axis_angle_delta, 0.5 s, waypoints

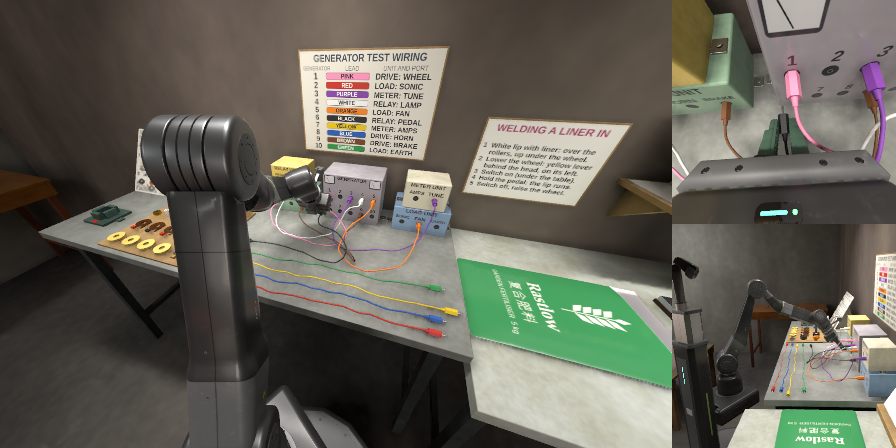R 467 -507 62, 31 -53 -79, -87 -50 0, 15. Base. Head -42 34. Camera -104 -61 500, 61 -55 -57, -67 -74 0

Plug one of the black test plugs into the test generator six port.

position: -1.1 -1.0 -1.3; rotation: 0.65 0.73 0.22 0.1; gripper: 0.0
